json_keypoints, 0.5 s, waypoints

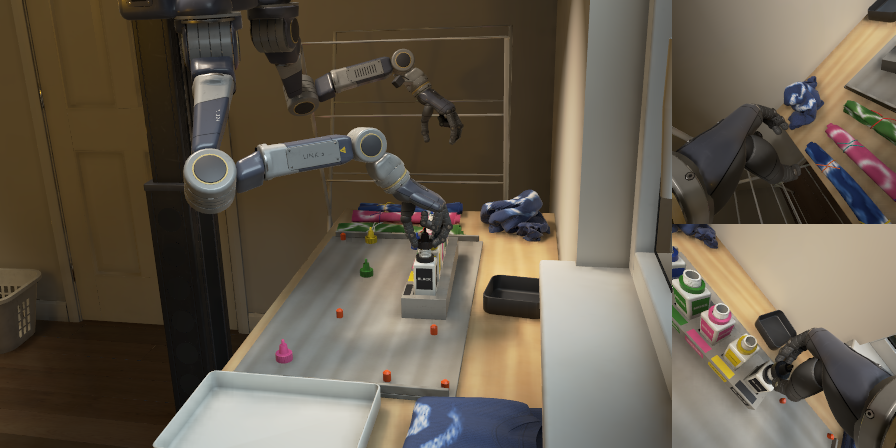R 492 -200 163, 0 0 -100, 95 31 0, 22, tips 15 28 124, 24 63 125, 6 66 125, -10 43 56, -22 41 51. L 463 459 228, 0 0 -100, -97 26 0, 60, tips 15 -9 124, 24 -84 125, 7 -84 125, -10 -40 66, -22 -39 60. Base. Camera 652 -1601 674, -22 92 -32, 97 22 -5
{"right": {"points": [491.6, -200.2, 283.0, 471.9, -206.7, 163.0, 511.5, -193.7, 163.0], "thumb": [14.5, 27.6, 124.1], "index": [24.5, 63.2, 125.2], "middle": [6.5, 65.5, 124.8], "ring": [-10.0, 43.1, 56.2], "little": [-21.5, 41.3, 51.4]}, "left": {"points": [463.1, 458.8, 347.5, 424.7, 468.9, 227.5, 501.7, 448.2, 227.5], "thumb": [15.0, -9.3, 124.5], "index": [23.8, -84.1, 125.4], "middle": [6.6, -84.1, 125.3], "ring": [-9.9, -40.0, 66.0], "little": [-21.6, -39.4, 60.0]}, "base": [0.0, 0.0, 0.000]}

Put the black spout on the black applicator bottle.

{"right": {"points": [492.7, -200.1, 274.4, 479.8, -204.2, 154.4, 505.2, -196.2, 154.4], "thumb": [18.4, 56.4, 113.1], "index": [21.8, 47.7, 120.1], "middle": [6.0, 51.8, 119.1], "ring": [-10.2, 42.8, 55.9], "little": [-21.5, 42.3, 50.4]}, "left": {"points": [463.0, 459.0, 347.3, 424.7, 469.2, 227.2, 502.1, 448.9, 227.4], "thumb": [15.1, -9.1, 124.4], "index": [23.8, -84.3, 125.4], "middle": [5.8, -84.1, 125.3], "ring": [-9.8, -40.1, 65.9], "little": [-20.6, -39.5, 60.1]}, "base": [0.1, 0.1, 0.000]}
